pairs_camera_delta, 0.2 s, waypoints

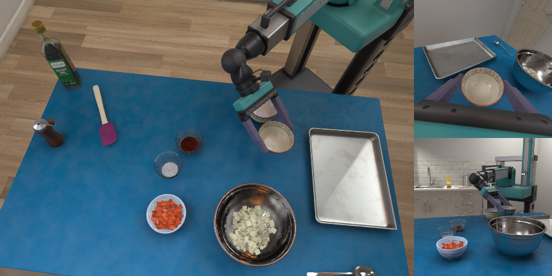R 217 -1 939, 52 82 23, -74 57 -36, 110. Camera 1826, 0 -46 -89

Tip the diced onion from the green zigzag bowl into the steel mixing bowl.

position x=+2 y=+8 z=+33 rotation rx=+0.2 ry=+3.1 rz=-2.2 grip=-10
